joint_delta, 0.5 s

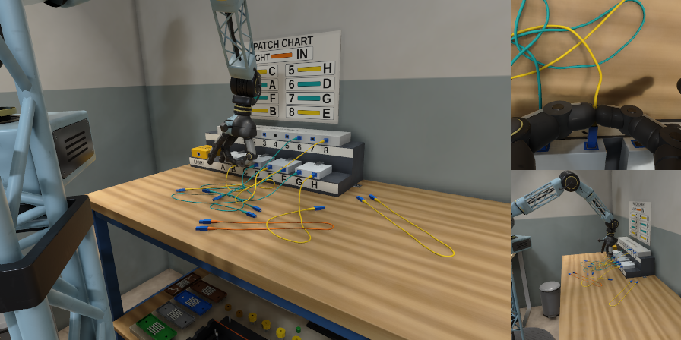R joints 48 58 19 83 -10 46 -71, 688 -417 60, 2 17 -99, 75 64 13, 0, tips 0 -12 158, 30 95 176, 0 8 160, -30 95 176. Torso joints 595. Base. Camera -366 -271 347, 94 -19 -28, -21 -98 -4

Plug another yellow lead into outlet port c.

R501515505467491520475500t500516489i500500500m500473480r500500500 B500500500
